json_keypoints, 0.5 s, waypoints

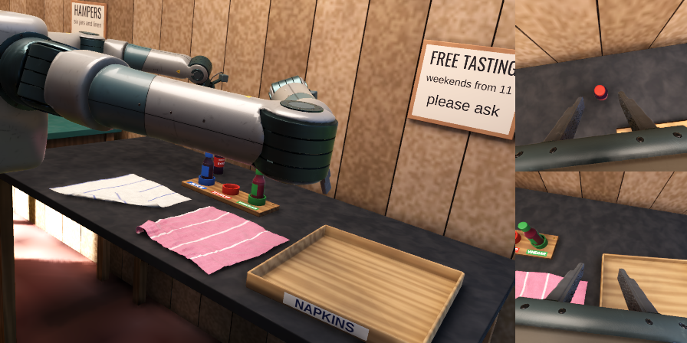R 590 -464 169, 57 0 -82, 0 -100 -1, 72. L 833 58 128, 43 0 -90, -1 -100 0, 72. Base. Camera -372 -988 501, 78 56 -28, 60 -79 12
{"right": {"points": [521.1, -464.2, 267.5, 590.0, -417.9, 169.5, 589.7, -509.8, 169.0]}, "left": {"points": [781.4, 58.7, 236.4, 832.4, 12.2, 127.9, 832.9, 104.5, 127.9]}, "base": [0.0, 0.0, 0.000]}

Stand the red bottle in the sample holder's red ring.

{"right": {"points": [521.1, -464.1, 267.5, 590.0, -417.9, 169.5, 589.8, -509.7, 169.0]}, "left": {"points": [795.7, 58.9, 206.6, 847.1, 17.1, 98.2, 847.4, 100.5, 98.3]}}
